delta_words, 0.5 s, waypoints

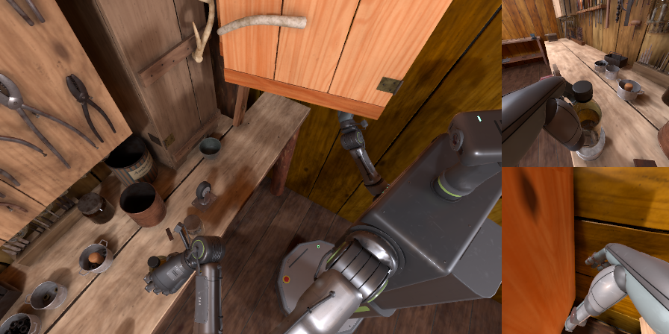R 376 731 886, -71 -51 49, 58 -3 81, 114, tips 18 -13 147, 25 124 148, 5 125 149, -15 125 145, -33 123 122. L -281 883 168, -41 86 29, 64 5 76, 58, tips 18 -18 148, 25 -94 149, 5 -95 149, -15 -86 145, -32 -89 130. Camera 2032, 1 84 54, 100 -2 0

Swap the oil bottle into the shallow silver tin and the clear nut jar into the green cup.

R right 0t500500500i500500500m500500500r500500500 L down 47 near 1 tipaway 0 close 15t504458488i499525495m501516496r500501500l500499500
